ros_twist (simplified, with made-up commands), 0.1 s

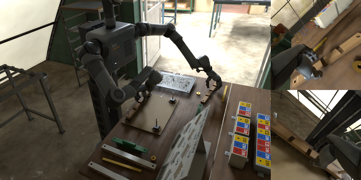R 230 21 53, -2 -1 -100, -98 -22 2, 28, tips 17 24 124, 25 68 126, 6 68 125, -14 67 121. L 569 463 29, 0 0 -100, -100 -2 0, 44, tips 17 -17 124, 26 -77 125, 6 -77 125, -15 -77 121. Base. Camera 920 -827 893, -54 62 -57, 78 62 -6

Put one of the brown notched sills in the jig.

right_twist: {linear: {x: 0.003, y: 0.003, z: 0.019}, angular: {x: 0.00, y: 0.00, z: 0.00}}
right_gripper: {position: 0.040}
right_thumb: {thumb_x: 0.000, thumb_y: -0.032, thumb_z: 0.000}
right_index: {index_x: 0.001, index_y: 0.017, index_z: 0.000}
right_middle: {middle_x: 0.000, middle_y: 0.029, middle_z: 0.001}
right_ring: {ring_x: -0.001, ring_y: 0.028, ring_z: 0.001}
left_twist: {linear: {x: -0.003, y: 0.002, z: -0.008}, angular: {x: 0.00, y: 0.00, z: 0.00}}
left_gripper: {position: 0.044}
left_thumb: {thumb_x: 0.000, thumb_y: 0.000, thumb_z: 0.000}
left_index: {index_x: 0.000, index_y: 0.000, index_z: 0.000}
left_middle: {middle_x: 0.000, middle_y: 0.000, middle_z: 0.000}
left_ring: {ring_x: 0.000, ring_y: 0.000, ring_z: 0.000}
cmd_vel: {linear: {x: 0.000, y: 0.000}, angular: {z: 0.00}}
